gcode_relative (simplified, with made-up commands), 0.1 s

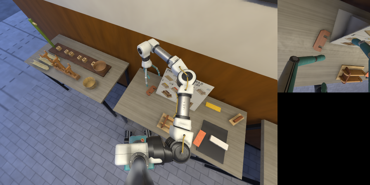R 606 -131 209, -23 -21 -95, -71 -63 31, 111, tips 0 -2 198, 80 46 200, -79 46 200. Base. Camera 82 -7 1018, 43 -2 -90, -5 -100 0

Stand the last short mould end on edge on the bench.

G91 G1 X0.1 Y-0.2 Z-28.1 A-0.1 B-0.1 C0.0 S110.1
